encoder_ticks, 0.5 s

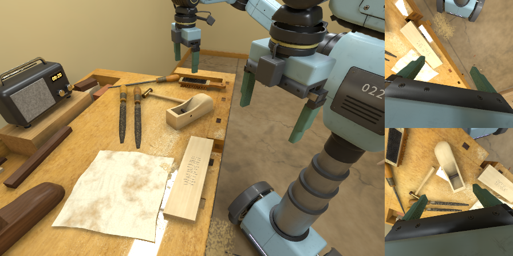R joints -6 111 14 105 112 -92 19, 352 -468 232, 0 0 -100, 0 100 0, 110. L joints 118 3 -91 74 -63 98 -107, 419 -46 299, 0 0 -100, 0 100 0, 110. Torso joints 304. Camera 692 128 517, -40 -64 -65, -85 52 2
1977,3308,2211,3239,3320,1003,2262,110,3387,2082,1015,2889,1326,3163,827,110,304

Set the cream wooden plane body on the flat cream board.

1990,3257,2175,3288,3267,1023,2250,110,3387,2124,1018,2939,1326,3163,835,110,304
